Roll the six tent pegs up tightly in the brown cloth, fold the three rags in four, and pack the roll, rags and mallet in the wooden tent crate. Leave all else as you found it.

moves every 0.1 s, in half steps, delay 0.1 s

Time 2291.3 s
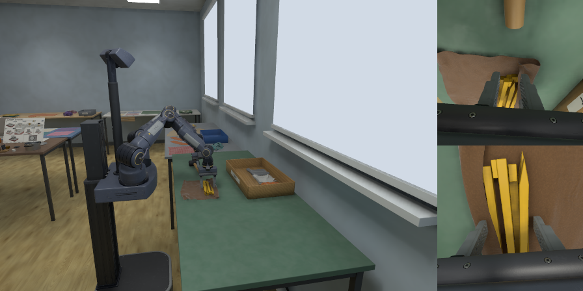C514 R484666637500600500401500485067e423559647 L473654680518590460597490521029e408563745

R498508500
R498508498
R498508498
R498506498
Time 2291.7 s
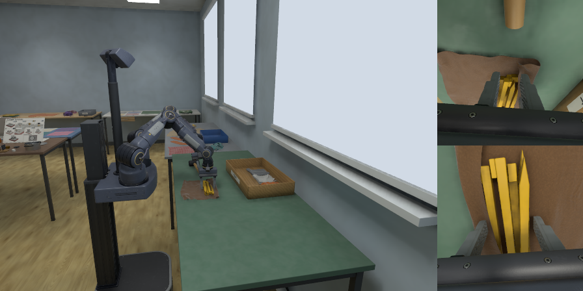C514 R484668638500600500401500486067e423560647 L473654680518590460597490521029e408563745

R500504498
hold
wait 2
R498498498500500500497
hold
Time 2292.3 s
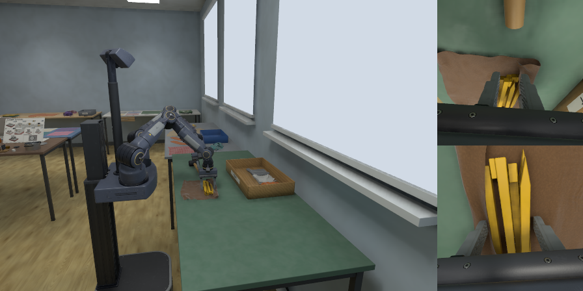C514 R484669638500600500401500486067e424561648 L473654680518590460597490521029e408563745

hold
hold
R498498498500500500497
hold
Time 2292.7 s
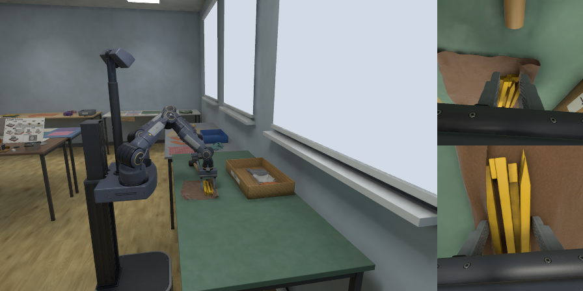C514 R484669638500600500401500486061e424561648 L473654680518590460597490521029e408563745

hold
hold
R496500497502500500497
R496500497502500500496
R496498497500500500500
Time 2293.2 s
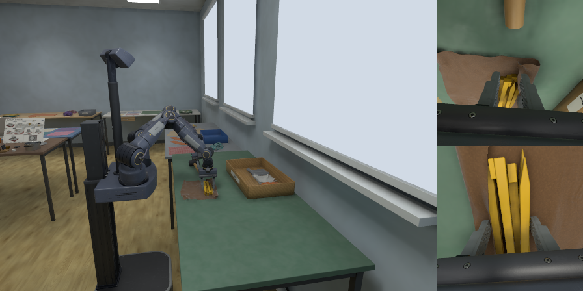C514 R484669638500600500401500486057e424560647 L473654680518590460597490521029e408563745

R494498497500500500497
hold
R496500497500500500497
R496500497
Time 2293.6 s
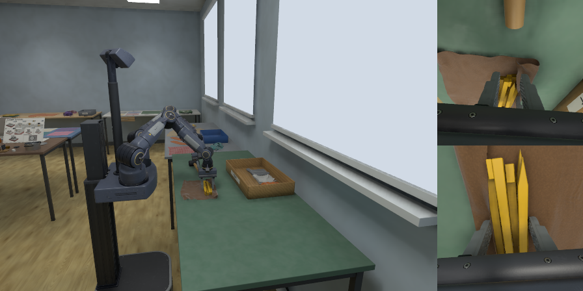C514 R484669637500600500401500486052e424560647 L473654680518590460597490521029e408563745

R496498497500500500497
R496498497
hold
hold
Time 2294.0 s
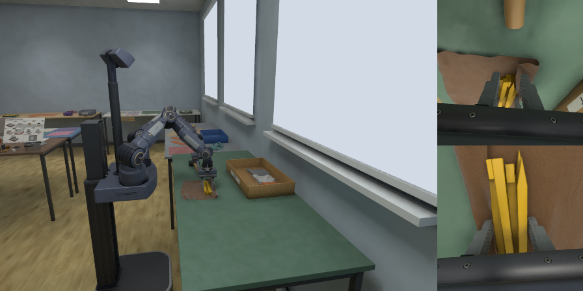C514 R483669637500600500401500486051e424560647 L473654680518590460597490521029e408563745

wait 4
R498500498500500500505
hold
hold
hold
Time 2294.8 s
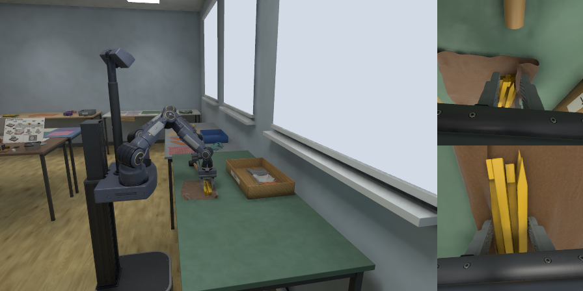C514 R483669637500600500401500486053e424560647 L473654680518590460597490521029e408563745

R498498498500500500504
R500496498
R500496498500500500505
R502494498
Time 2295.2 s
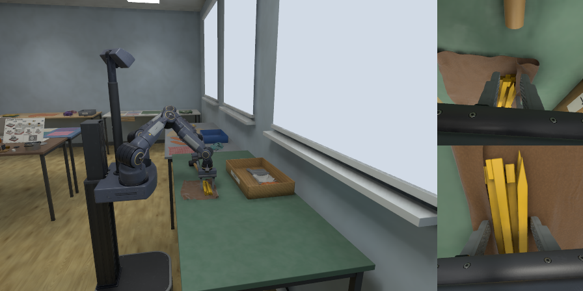C514 R483669637500600500401500486059e424560647 L473654680518590460597490521029e408563745

R502490498
R504486499
R502482500
R500476500
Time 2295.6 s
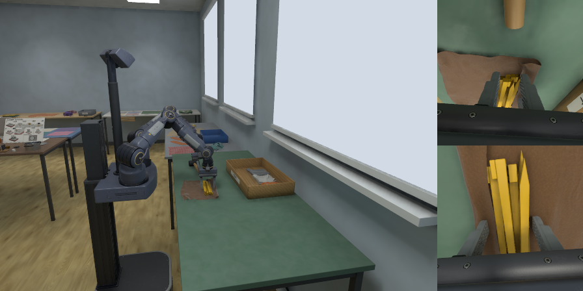C514 R484667637500600500401500486064e423559647 L473654680518590460597490521029e408563745

R498472500
R498468498
R498472498
R498484498
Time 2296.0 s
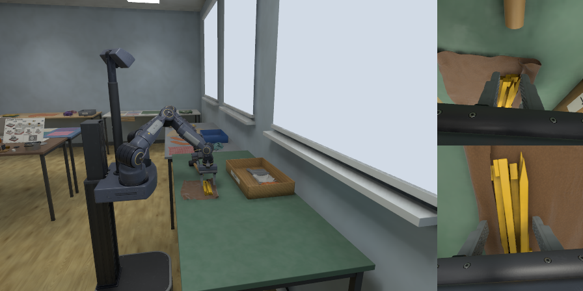C514 R484661638500600500401500486064e421557647 L473654680518590460597490521029e408563745

hold
hold
R497494481502498490495 L496504491509500494500
R494490464504496480489 L491506484519498485500
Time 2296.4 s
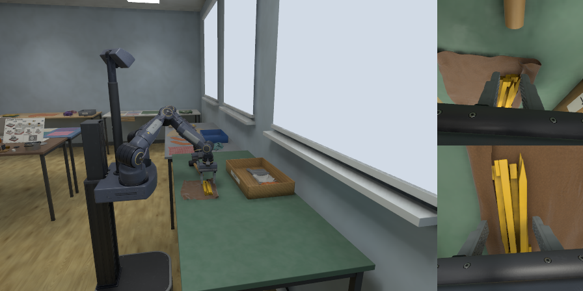C514 R484660638500600500401500486064e421556646 L473654680518590460597490521029e408563745

R491488458504494476500 L488504477524496482500
R491490458504494476483 L489504480522494482500
R495490460504494476500 L491506482521496484500e527440422
R495490460504494476493 L489506482521496484500e527448418
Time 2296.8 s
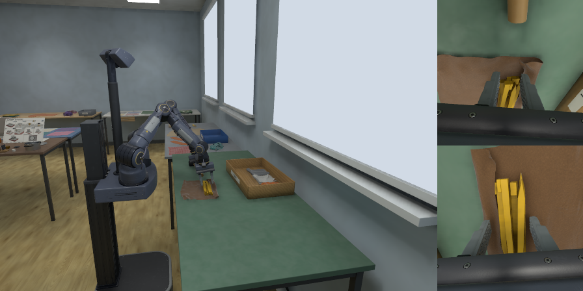C514 R483658630515599503403515483049e417548643 L471656676530592474595475520029e412550733

R495494458504496476500 L489504480521494484500
R495498460507498475496 L491504480521494484500
R498500469506498477500e540454414 L499504486517494485500
R495504473501500484500e528478448 L502504488512494488500
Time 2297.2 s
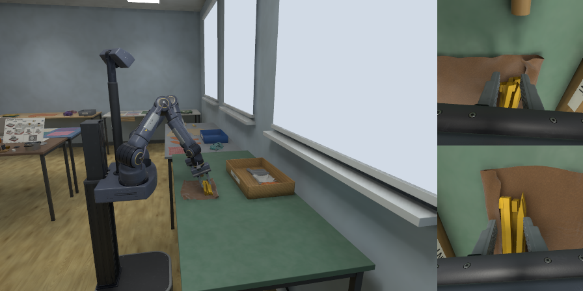C514 R482657622533594508408533481038e421537629 L469657672541591489590461518029e418543719

R490510476500500490500e501512514 L501504492510494490500
R493508474503500486495e479540569 L499504492510494490500
R499506471504500478500e469570604 L502506488515494486500
R504504466505500472497e477586602 L503508486517494483500
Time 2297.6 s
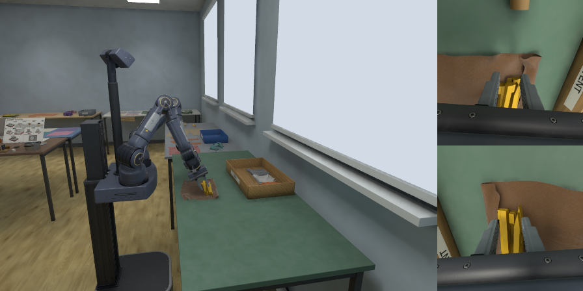C514 R481658616542590509412543482033e422538630 L470659670549587498586452518029e423546717

R506508465505500470500e490596586 L505510485518492481500
R511512472505500470500 L510512488516492481500
R521518486505500474500 L520516493512496480500
R527520497504500478500 L525518498506500481500
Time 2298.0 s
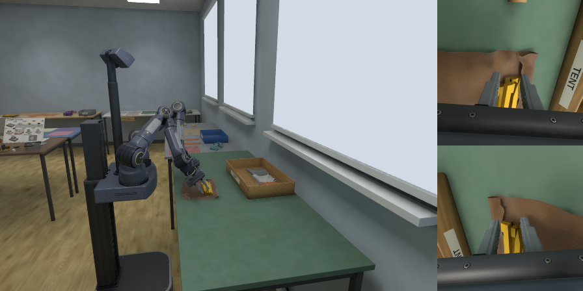C514 R483660610559580512422560483030e419556648 L471661668559580511578440516029e432553710

R516512503504500489500 L516512499502500488500
R504504501
hold
L498498500
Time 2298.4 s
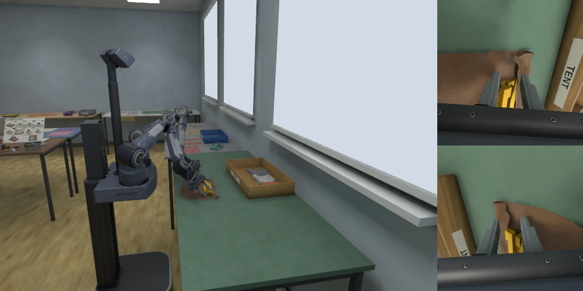C514 R487663610567573514428568485030e421567652 L475664667566574514572432515029e436559708

hold
hold
R498498502 L498498502
L498500502
hold
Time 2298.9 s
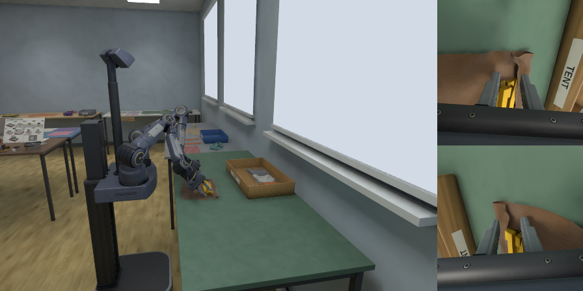C514 R486663610567573514428568485030e421566652 L475663668566574514572432515029e436559708

hold
hold
R500500500 L502498498
R504502501499500504500 L506500499
R506504501499500506500 L508502499500500502500
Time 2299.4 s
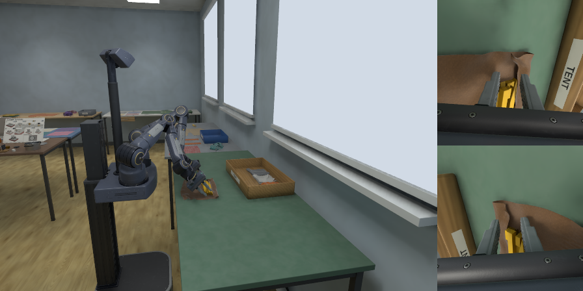C514 R487663610566574514428568485030e421566652 L475664668566574514572432515029e436559708

R506504503499500506500 L506502501
R504504503499500506500 L506502501499500504500
R504502503499500506500 L508502499
R506502501499502508500 L508502499500500502500
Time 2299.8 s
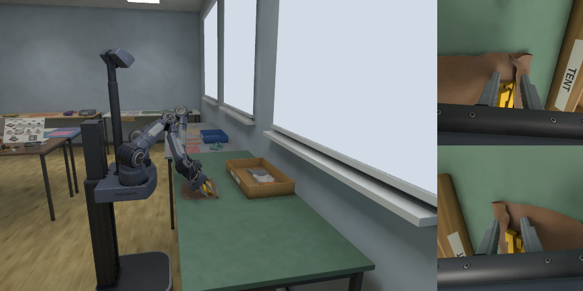C514 R488664611563577513425564484030e422564650 L477664668565575514574434515029e436559708

R506504503499502508500 L506502499500500502500
R504504503499500506500 L508500499500500502500
R504504503499500506500 L508500499500500502500
R506504501499500506500 L508502499500500502500
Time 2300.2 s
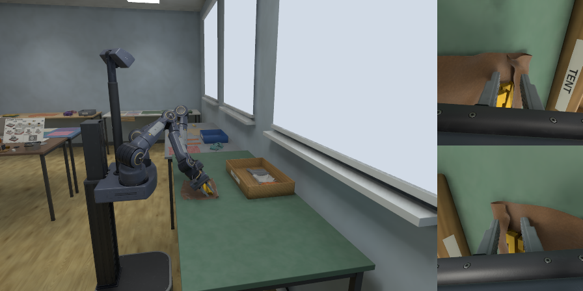C514 R489665612559580512422560484030e424561647 L479665668563576513575435515029e436559708

R506502501499500506500 L506502499499500504500
R506502503499500506500 L506502499
R504502503499500506500 L508500499500500502500
R506500503499500504500 L508500501
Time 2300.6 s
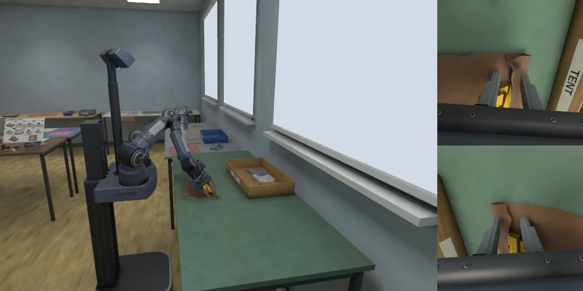C514 R491666612555583511419556483030e426558644 L481666668562578513576437515029e436559708

R508500503499500504500 L508500501500500502500
R506500503499500504500 L508500501
R506500503499500504500 L508498499
R506500503 L508498499500500502500
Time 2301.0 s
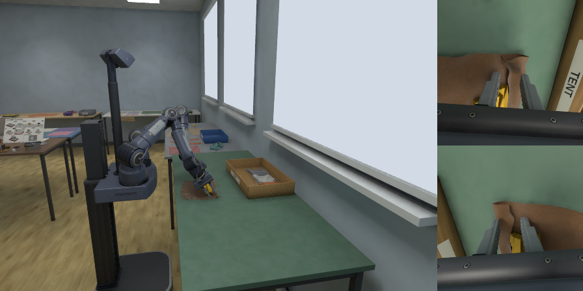C514 R493667613552585511417553483030e428555642 L484666669561578513577438516029e436559708

R506500501 L508500499
R506500501 L510498502
R508500501 L508498501
R508500499 L508498501
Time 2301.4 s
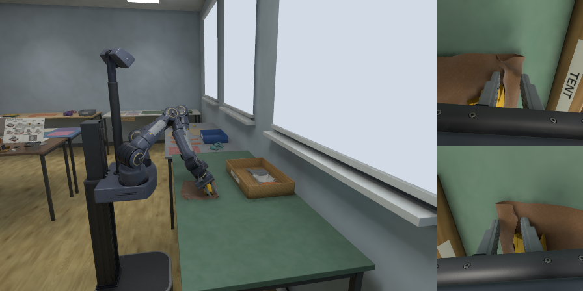C514 R494667614552585511417553483030e429555640 L486666669560579513577439516029e436559708

R506498499 L508500501
R506498501 L508500501
R508498501 L508498501
R508498501 L508498501
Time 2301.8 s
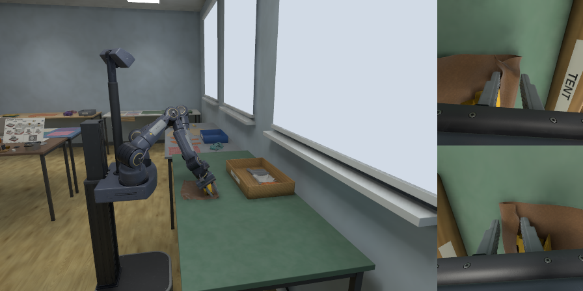C514 R496667614552585511417553483030e431554639 L488666670560579513577439516029e436559708

R508498501 L508498501
L506498501
hold
hold
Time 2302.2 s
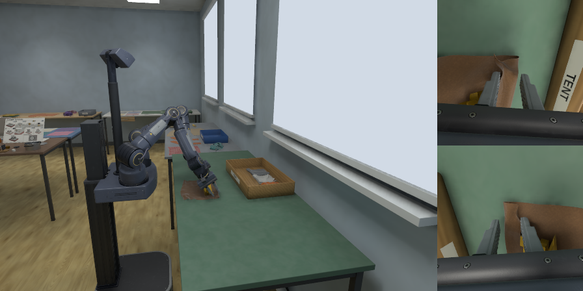C514 R498667615552585511417553483030e432554638 L489666670560579513577439516029e436559708

R500498500500500500496 L498498500500500500495
hold
hold
hold
R498498498500500500495 L498498498500500500496
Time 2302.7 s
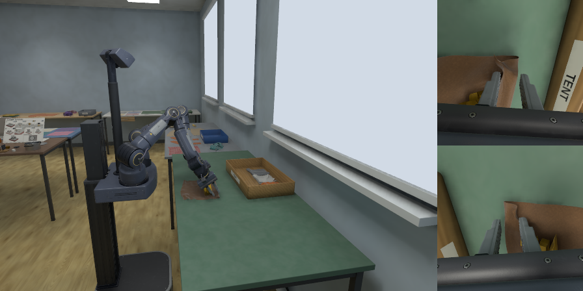C514 R498667615552585511417553483026e432554638 L489666670560579513577439516024e436559708

R496500497 L498500498
R496502499500500500496 L496500497500500500496
R494502499 L496502499
R494500499500500500496 L496502499500500498496
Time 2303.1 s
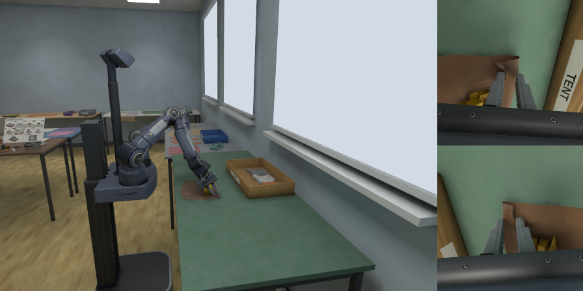C514 R498667614551585511417553483017e432554638 L489666670560579513578439516016e436559708

R494500497 L496502499
R496502499500500500496 L494502499500500500497
R496502499
R496502499 L496502499
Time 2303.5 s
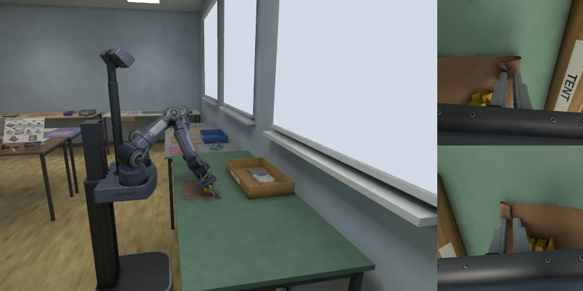C514 R497668614551585511417552483008e431555639 L489667670560579513577438516009e436560708

R494502497 L496502497
R494502497500500500492 L494502497500500500491
Re497508508
R496500499 L496500499
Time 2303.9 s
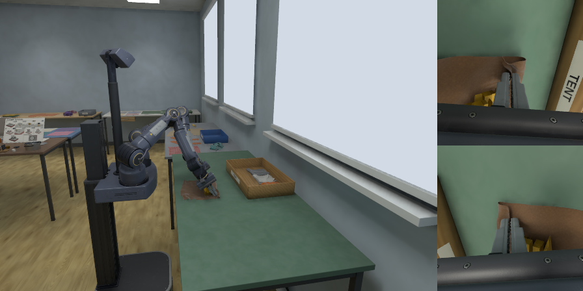C514 R496668614551585510417552483002e431555639 L488668670560579513577439516002e437560708

R494502499 L496502499
L496502499
R496500497
hold
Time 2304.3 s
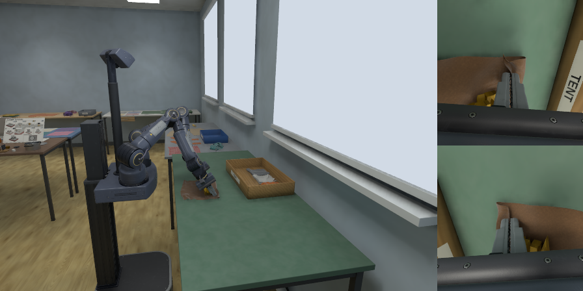C514 R496669614551585511417552483002e431557641 L488668670560579513577439516002e437561708

hold
hold
R500492500501500496500 L498492500
R500486500501500494500 L498486500500500498500
R500482500501500492500 L498482500
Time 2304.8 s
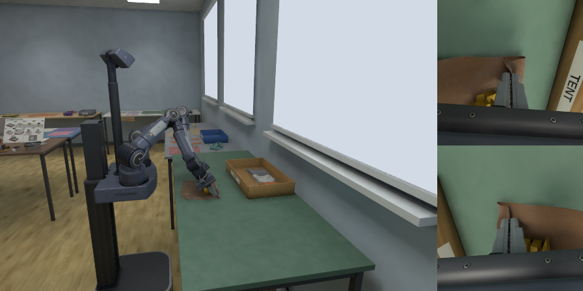C514 R496668614553584511417554483002e430557641 L488667670560579513577438516002e437560708

R502482498501500492500 L498482500501500496500
R500484498501500492500 L498482500501500496500
R498484498502500490500 L496484499501498494500
R494486499502500488500 L492484499501500492500
